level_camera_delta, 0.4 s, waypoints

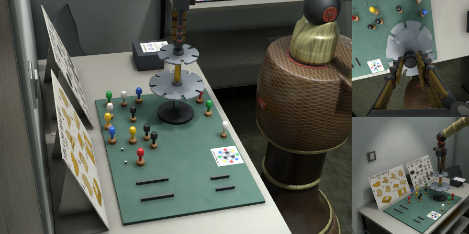R 44 831 1547, 1 100 1, -5 -1 100, 30. Base. Camera 1146, 3 60 80, 100 -4 0

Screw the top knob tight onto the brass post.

R500500501500519500497 B500500500
